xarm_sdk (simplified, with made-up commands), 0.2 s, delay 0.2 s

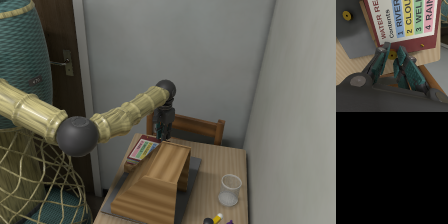R 610 285 119, 1 0 -100, -95 31 0, 19. Camera 1123 -711 974, -37 75 -55, 88 47 5
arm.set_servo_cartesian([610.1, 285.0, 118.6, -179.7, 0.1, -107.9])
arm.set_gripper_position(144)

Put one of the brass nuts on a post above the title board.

arm.set_servo_cartesian([609.9, 284.0, 107.6, -179.8, 0.0, -107.9])
arm.set_gripper_position(0)
